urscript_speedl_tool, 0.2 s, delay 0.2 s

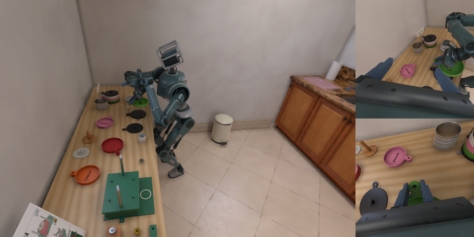R -369 837 1500, -67 71 -23, -33 -1 95, 29. L -313 597 1311, -70 48 53, 71 42 57, 110. Base. Camera 1769, 4 55 84, 100 -7 0

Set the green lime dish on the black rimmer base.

speedl(in_tool([-0.031, -0.035, -0.022, -0.11, -0.01, 0.10]), a=5) # right
rq_move(254) # right
speedl(in_tool([0.000, 0.000, 0.000, 0.00, 0.00, 0.00]), a=5) # left
rq_move(0) # left
set_base([0.000, 0.000, 0.00])
